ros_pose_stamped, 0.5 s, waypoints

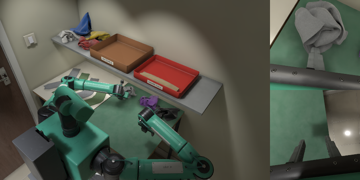R 436 -211 932, 26 1 -97, 0 -100 -1, 50. L 700 200 797, 56 15 -82, 26 -96 1, 0. Base. Camera -263 -590 1960, 61 44 -66, 60 -80 3
right_pose: {position: {x: 0.4358, y: -0.2107, z: 0.9318}, orientation: {x: -0.991, y: 0.002, z: -0.132, w: 0.004}}
right_gripper: {position: 0.0497}
left_pose: {position: {x: 0.7000, y: 0.1995, z: 0.7967}, orientation: {x: -0.944, y: -0.128, z: -0.301, w: 0.037}}
left_gripper: {position: 0.0000}
base: {forward: 0.0000, left: 0.0000, turn_left: 0.000}

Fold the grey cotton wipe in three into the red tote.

right_pose: {position: {x: 0.4364, y: -0.2107, z: 0.9314}, orientation: {x: -0.991, y: 0.002, z: -0.131, w: 0.004}}
left_pose: {position: {x: 0.6935, y: 0.1974, z: 0.7923}, orientation: {x: -0.948, y: -0.128, z: -0.288, w: 0.038}}
base: {forward: 0.0003, left: 0.0000, turn_left: 0.000}
